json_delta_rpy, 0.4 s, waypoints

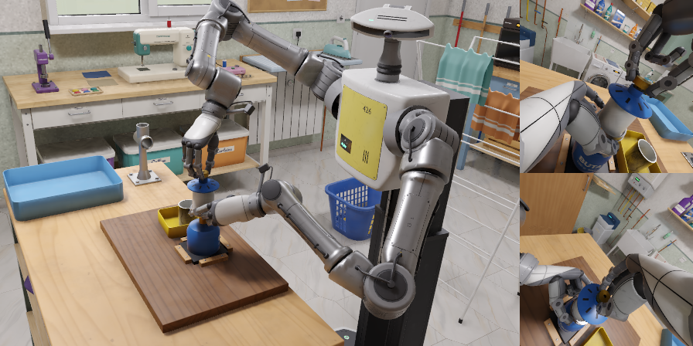R 571 -27 267, 0 0 -100, 83 55 0, 20, tips 15 29 134, 26 66 135, 7 65 135, -11 43 71. L 564 -18 161, 25 -85 -47, -96 -28 0, 43, tips 12 -11 134, 17 -92 135, 7 -48 68, -11 -46 60. Base. Camera 919 1141 818, -36 -84 -41, -92 38 4

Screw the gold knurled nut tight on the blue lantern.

{"right": {"position": {"x": -0.3, "y": -0.1, "z": 0.1}, "rotation": {"roll": 0.0, "pitch": 0.1, "yaw": -3.2}, "grip": 0.03, "thumb": {"thumb_x": 1.4, "thumb_y": 17.1, "thumb_z": -4.2}, "index": {"index_x": -1.4, "index_y": -5.7, "index_z": -2.1}, "middle": {"middle_x": -1.0, "middle_y": -5.2, "middle_z": -2.7}, "ring": {"ring_x": 0.0, "ring_y": 0.0, "ring_z": -5.5}}, "left": {"position": {"x": -0.1, "y": -0.5, "z": 0.0}, "grip": 0.27, "thumb": {"thumb_x": 0.8, "thumb_y": -14.7, "thumb_z": -1.2}, "index": {"index_x": 0.6, "index_y": 15.3, "index_z": -0.9}, "middle": {"middle_x": 0.0, "middle_y": 0.0, "middle_z": -0.1}, "ring": {"ring_x": 0.0, "ring_y": 0.8, "ring_z": 0.7}}, "base": {"forward": 0.0, "left": 0.1, "turn_left": 0.0}}
